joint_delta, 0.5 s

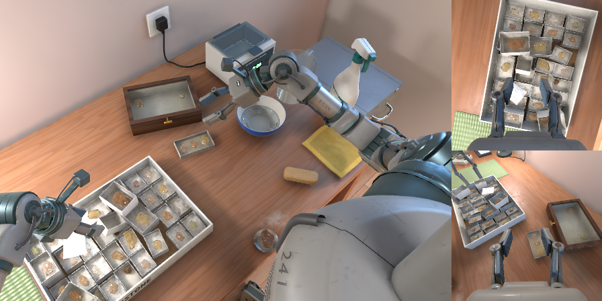R joints 19 37 -7 111 -107 71 -31, 521 -213 960, 48 67 -57, 81 -58 1, 56. L joints 64 49 -71 100 -95 70 -38, 505 168 895, 7 -41 -91, -99 -12 -3, 51. Torso joints 378. Base. Camera 66 208 1656, 39 -43 -81, -71 -71 3

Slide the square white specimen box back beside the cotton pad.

R501500499499499500500500 L419603579531637382426500 B500500500
